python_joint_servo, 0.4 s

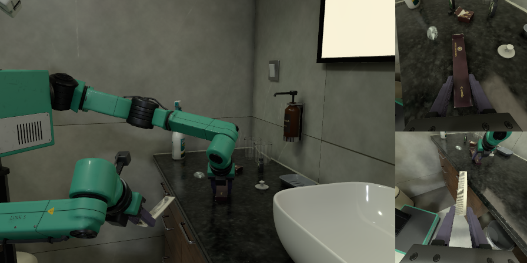R joints 44 9 -30 61 -106 88 -79, 481 68 845, -15 73 -66, 98 21 0, 28. L joints 66 43 -66 43 -144 96 111, 479 482 777, -25 59 -77, 92 39 0, 38. Torso joints 687. Camera 930 -477 1186, -48 85 -19, 87 49 0
right.servo_j([0.766, 0.160, -0.526, 1.057, -1.842, 1.534, -1.377])
right.gripper.move(0.028)
left.servo_j([1.151, 0.755, -1.159, 0.744, -2.514, 1.675, 1.929])
left.gripper.move(0.038)
torso.move(0.687)

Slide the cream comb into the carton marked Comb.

right.servo_j([0.763, 0.162, -0.526, 1.063, -1.842, 1.534, -1.374])
right.gripper.move(0.022)
left.servo_j([1.183, 0.837, -1.168, 0.892, -2.495, 1.735, 1.905])
left.gripper.move(0.034)
